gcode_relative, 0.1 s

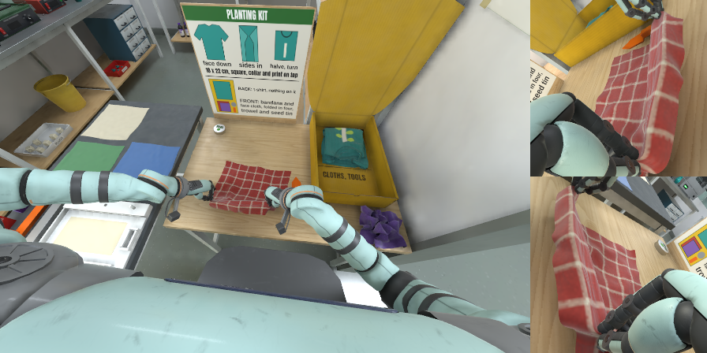R 332 17 868, 2 3 -100, 69 72 4, 0, tips 13 33 105, 19 42 105, 3 43 105. L 332 234 869, 2 -3 -100, -69 72 -4, 0, tips 12 -32 105, 18 -42 105, 4 -41 105. Base. Head 7 55. Camera 88 10 1439, 52 6 -85, 12 -99 0

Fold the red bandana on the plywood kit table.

T1 G91 G1 X2.5 Y-0.7 Z1.4 A0.0 B0.0 C0.5 S0.0
T2 G91 G1 X3.0 Y-0.3 Z2.3 A0.0 B0.0 C-0.5 S0.0
